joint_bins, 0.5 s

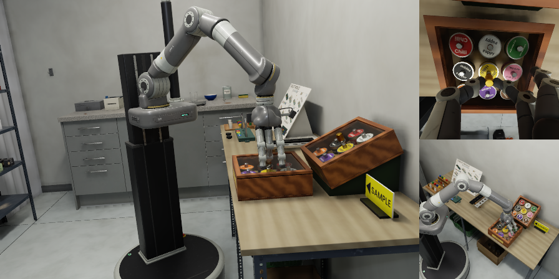R joints -22 46 -13 82 -6 60 21, 691 137 108, 3 -2 -100, 86 -51 4, 13, tips 0 -19 175, 30 94 176, 0 17 177, -30 95 176. Torso joints 824. Base. Camera 1551 -577 439, -85 48 -23, 51 86 -8

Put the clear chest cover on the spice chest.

128 128 128 129 128 127 128 26 128 105 139 128 128 128 128 163 147 128 128 128 128 128 128 128
